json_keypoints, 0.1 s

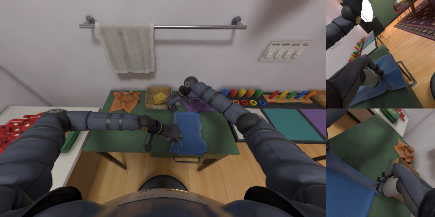R 562 -73 882, -1 -16 -99, 2 99 -16, 0, tips 17 36 125, 22 50 126, 7 48 126, -13 47 122, -28 49 109. L 351 -68 882, 0 -24 -97, 2 97 -24, 0, tips 12 -47 121, 21 -44 123, 7 -55 129, -13 -47 122, -28 -49 109. Base. Head 0 52. Camera 125 0 1457, 62 0 -79, 0 -100 0
{"right": {"points": [563.6, -54.1, 1000.0, 562.3, -83.0, 883.2, 562.7, -63.3, 880.0], "thumb": [17.3, 36.4, 124.8], "index": [21.8, 50.5, 125.6], "middle": [7.3, 48.0, 125.9], "ring": [-12.8, 46.9, 121.6], "little": [-28.1, 49.2, 109.1]}, "left": {"points": [350.8, -38.3, 997.9, 350.8, -57.8, 879.1, 350.4, -77.2, 884.0], "thumb": [11.9, -46.9, 121.4], "index": [20.7, -43.8, 123.2], "middle": [6.6, -55.5, 129.1], "ring": [-12.7, -47.5, 122.0], "little": [-28.0, -48.9, 109.2]}, "base": [0.0, 0.0, 0.000], "head": [-0.001, 0.907]}

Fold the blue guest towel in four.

{"right": {"points": [562.9, -34.6, 983.3, 562.6, -65.3, 866.9, 562.9, -45.6, 863.4], "thumb": [20.0, 72.7, 106.5], "index": [19.1, 31.6, 116.3], "middle": [5.0, 38.2, 120.2], "ring": [-12.8, 47.8, 121.6], "little": [-27.9, 50.0, 109.1]}, "left": {"points": [351.6, -18.7, 980.8, 350.6, -40.1, 862.3, 350.2, -59.4, 867.5], "thumb": [19.5, -72.8, 106.4], "index": [18.1, -27.8, 114.5], "middle": [4.7, -38.1, 119.4], "ring": [-12.6, -47.2, 121.8], "little": [-27.9, -49.7, 109.2]}, "head": [0.001, 0.907]}
